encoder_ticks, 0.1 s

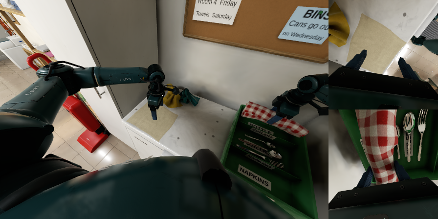R joints 75 48 -79 70 75 -80 -52, 579 -364 147, 13 -4 -99, -95 27 -14, 58. L joints 76 42 -89 100 -101 84 -30, 458 173 133, -1 0 -100, -100 -2 1, 90. Torso joints 506. Base. Camera 104 24 581, 62 20 -75, 31 -95 0
2898,2593,1152,2845,2904,1137,1454,58,2918,2521,1041,3185,901,3008,1708,90,506,0,0,2048

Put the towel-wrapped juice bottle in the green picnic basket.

2900,2575,1157,2777,2906,1146,1404,48,2918,2521,1041,3186,901,3007,1708,90,506,0,0,2048
